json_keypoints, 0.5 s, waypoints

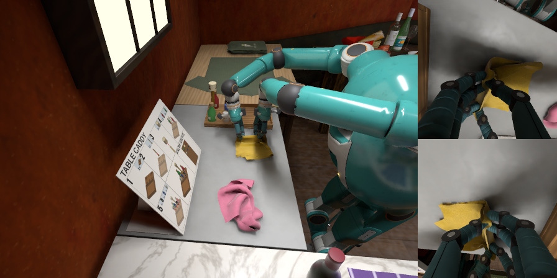R 468 -180 37, -23 14 -96, -3 -99 -14, 0, tips 0 -6 145, 12 7 145, -12 5 146. L 382 -184 45, 8 13 -99, -28 95 10, 0, tips 0 5 146, 12 -9 146, -12 -7 148. Base. Camera 484 719 711, 11 -78 -61, -99 -11 -4
{"right": {"points": [495.7, -196.4, 152.6, 467.9, -169.7, 38.5, 467.4, -189.5, 35.8], "thumb": [0.0, -5.9, 144.7], "index": [11.5, 7.4, 144.7], "middle": [-11.5, 4.6, 146.2]}, "left": {"points": [372.9, -199.0, 163.4, 379.4, -174.3, 45.8, 385.0, -193.4, 43.8], "thumb": [0.0, 4.8, 146.3], "index": [11.5, -9.0, 146.3], "middle": [-11.5, -7.2, 147.7]}, "base": [0.0, 0.0, 0.000]}

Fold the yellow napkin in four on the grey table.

{"right": {"points": [512.4, -122.1, 195.5, 460.9, -110.0, 87.3, 460.8, -130.0, 87.0], "thumb": [0.0, 7.7, 137.6], "index": [11.5, 0.4, 141.7], "middle": [-11.5, -6.6, 141.1]}, "left": {"points": [388.2, -126.1, 244.1, 372.7, -114.6, 125.2, 378.1, -133.9, 124.3], "thumb": [0.0, -12.9, 136.6], "index": [11.5, 2.8, 141.4], "middle": [-11.5, 8.0, 140.5]}, "base": [0.3, -0.1, 0.000]}
